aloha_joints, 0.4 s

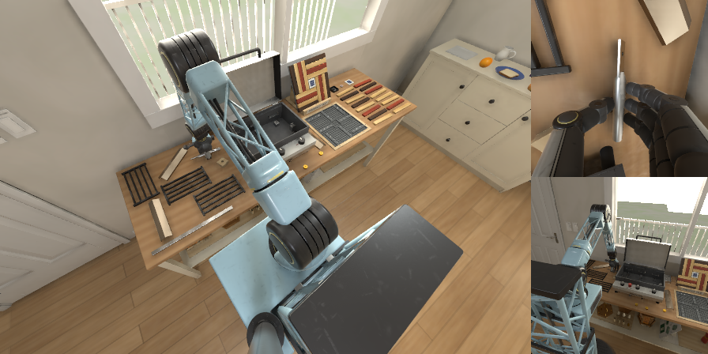R joints -1 57 -1 97 -6 10 17, 813 -9 29, 27 -4 -96, 95 -18 27, 16, tips 0 -20 176, 30 18 178, 0 18 179, -30 18 178. Torso joints 598. Base. Camera -6 162 955, 42 -32 -85, -60 -80 0
[-0.020, 0.997, -0.026, 1.700, -0.109, 0.178, 0.298, 0.10, 0.000, -0.020, 0.176, 0.030, 0.018, 0.178, 0.000, 0.018, 0.179, -0.030, 0.018, 0.178, 0.598, 0.000, 0.000, 0.000]

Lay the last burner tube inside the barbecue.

[-0.050, 0.989, -0.057, 1.737, -0.107, 0.104, 0.314, 0.12, 0.000, -0.023, 0.176, 0.030, 0.019, 0.178, 0.000, 0.020, 0.179, -0.030, 0.020, 0.178, 0.598, 0.000, 0.000, 0.000]
